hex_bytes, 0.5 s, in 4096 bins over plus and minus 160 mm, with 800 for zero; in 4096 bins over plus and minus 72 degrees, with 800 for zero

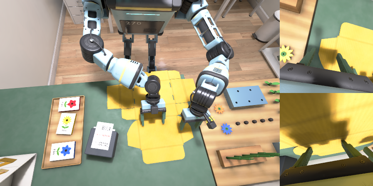R 93 689 147, 7 76 -65, 99 0 11, 95. L 269 667 120, 0 92 -39, -99 -5 -11, 70. Base. Camera 707, 3 91 41, 100 -4 0

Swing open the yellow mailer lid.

80080080080080080022E7C38148F78008008005DF800800800
